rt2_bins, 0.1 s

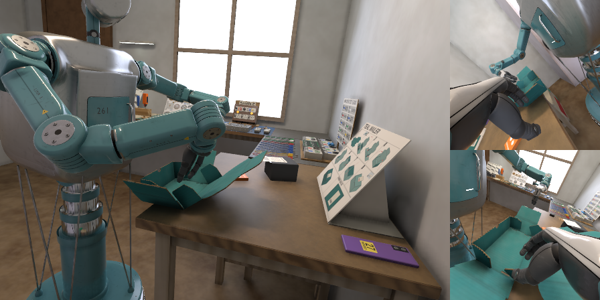R 466 -105 908, -40 0 -92, -1 100 1, 32, tips 15 23 125, 21 69 125, 4 70 125. L 382 310 920, 1 -34 -94, -5 94 -34, 51, tips 15 -13 124, 21 -78 125, 4 -79 125. Base. Camera 743 -734 1152, -25 94 -23, 96 28 8

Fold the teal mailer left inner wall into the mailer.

0 128 128 119 129 129 128 177 128 131 127 128 127 128 128 128 128 128 128 128 128 128 128 129 128 129 128 128 129 128 128 129 128 128 128 128
